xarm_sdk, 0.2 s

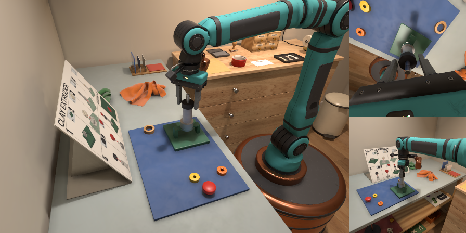R 640 4 163, 0 0 -100, 66 -75 0, 56. Camera 909 615 578, -28 -77 -58, -94 34 1
arm.set_servo_cartesian([639.7, 4.1, 163.5, -179.9, 0.2, 41.1])
arm.set_gripper_position(432)

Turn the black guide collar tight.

arm.set_servo_cartesian([639.3, 4.4, 163.3, -179.9, 0.3, 70.6])
